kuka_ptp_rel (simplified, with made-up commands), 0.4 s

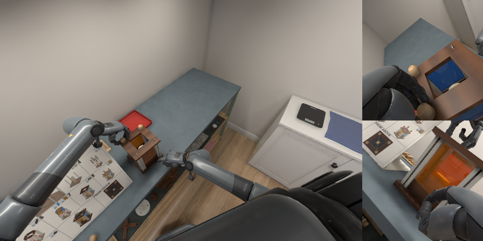R joints -3 27 -36 93 52 -25 -38, 466 -87 28, 20 23 -95, 63 71 31, 0, tips 35 77 94, 30 110 121, 6 40 65, -13 37 60. L joints 30 37 -38 93 59 -59 -20, 594 109 195, 0 0 -100, -53 85 0, 31, tips 17 -23 123, 26 -71 125, 6 -71 125, -13 -41 67. Torso joints 898. Base. Camera 122 -25 799, 61 -23 -76, -35 -94 0

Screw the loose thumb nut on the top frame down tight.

R: PTP_REL {A1 -0.32, A2 -0.63, A3 0.13, A4 0.00, A5 -1.21, A6 -0.06, A7 0.40}
L: PTP_REL {A1 -0.73, A2 0.24, A3 0.24, A4 0.83, A5 -0.90, A6 0.47, A7 1.42}
L: GRIP(31.4)
